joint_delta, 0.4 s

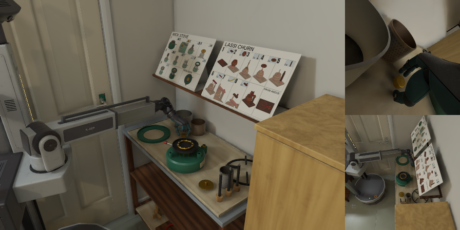R joints -26 84 249 -44 -75 71, 796 226 30, 0 -19 -98, 77 -62 12, 44, tips 14 18 122, 24 77 123, 6 77 123, -9 31 79, -18 32 71. Torso joints 589. Base. Camera 290 -1097 845, 28 86 -43, 95 -33 -3

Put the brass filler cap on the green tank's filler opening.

R500499500499501502478t501504500i500492500m500491500r500500500l501500500 B500500500
